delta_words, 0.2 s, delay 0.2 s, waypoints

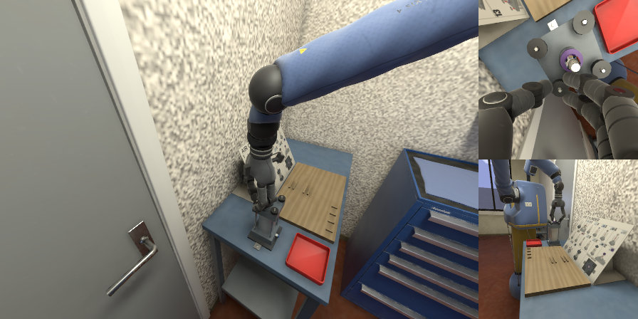R 57 424 397, 0 100 0, 45 0 -89, 14, tips 0 -19 176, 15 16 178, -15 18 178. Base. Camera 619, 0 55 83, 100 0 0

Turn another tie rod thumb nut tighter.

R left 1 cw 10 close 14t500527487i500479490m500478490 B500500500
